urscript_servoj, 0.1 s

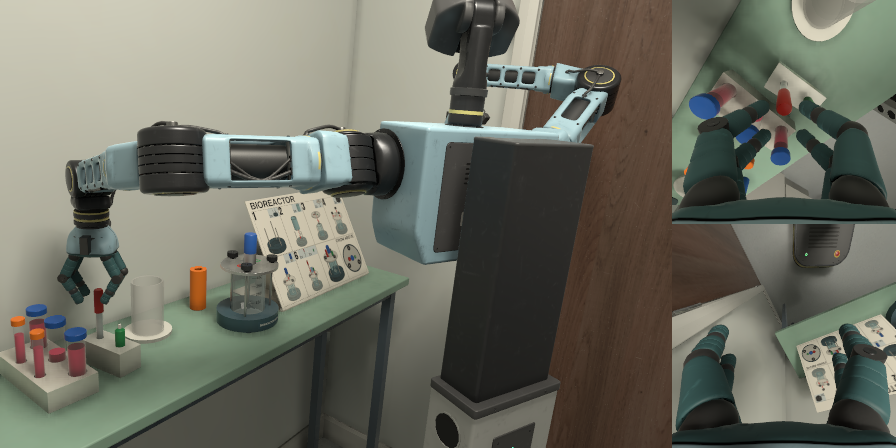R joints -2 125 24 116 -50 91 124, 367 -300 411, 0 0 -100, 0 100 0, 112, tips 19 -66 131, 19 66 131, -19 66 131, -19 -66 131. L joints 69 96 -83 86 -87 76 -123, 360 591 152, 0 0 -100, -39 -92 0, 30, tips 19 23 131, 19 -23 131, -19 -23 131, -19 22 131. Torso joints 773. Base. Camera -627 680 546, 82 -51 -24, -51 -86 8
servoj([-0.0326, 2.1796, 0.4133, 2.0188, -0.8688, 1.5925, 2.1699]) # right
rq_move(0) # right
set_thumb([0.019, -0.066, 0.131]) # right
set_index([0.019, 0.066, 0.131]) # right
set_middle([-0.019, 0.066, 0.131]) # right
set_ring([-0.019, -0.066, 0.131]) # right
servoj([1.2025, 1.6696, -1.4475, 1.5007, -1.5157, 1.3316, -2.1453]) # left
rq_move(187) # left
set_thumb([0.019, 0.023, 0.131]) # left
set_index([0.019, -0.023, 0.131]) # left
set_middle([-0.019, -0.023, 0.131]) # left
set_ring([-0.019, 0.022, 0.131]) # left
set_torso([0.773])
set_base([0.000, 0.000, 0.0000])

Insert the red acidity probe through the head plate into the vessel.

servoj([1.1943, 1.6683, -1.4551, 1.5023, -1.5149, 1.3143, -2.1418]) # left
set_ring([-0.019, 0.023, 0.131]) # left
set_base([0.000, 0.000, 0.0002])
